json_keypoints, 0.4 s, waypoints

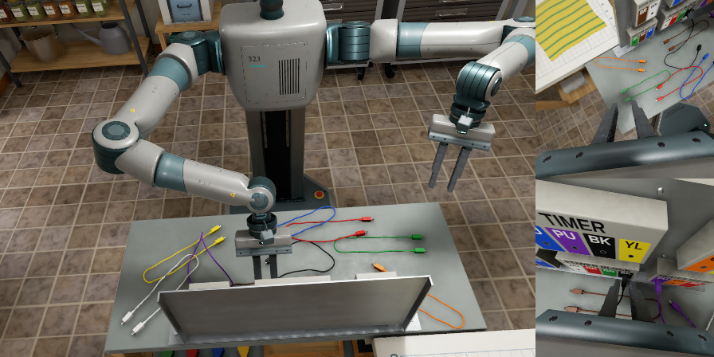R 716 -56 72, 52 0 -85, 0 -100 0, 22. L 530 386 223, 29 -12 -95, -37 -93 0, 32. Base. Camera 1130 -25 1002, -64 -1 -77, 4 100 -5
{"right": {"points": [654.1, -56.0, 174.2, 716.4, -35.0, 71.7, 716.4, -76.7, 71.6]}, "left": {"points": [495.3, 400.3, 336.7, 520.1, 362.3, 222.7, 539.4, 410.2, 222.6]}, "base": [0.0, 0.0, 0.000]}

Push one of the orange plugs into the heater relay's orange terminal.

{"right": {"points": [583.0, -172.7, 258.3, 633.8, -145.4, 151.1, 638.8, -186.8, 151.0]}, "left": {"points": [503.7, 365.0, 278.1, 514.9, 310.4, 168.8, 554.2, 342.5, 168.6]}, "base": [0.2, 0.0, 0.000]}
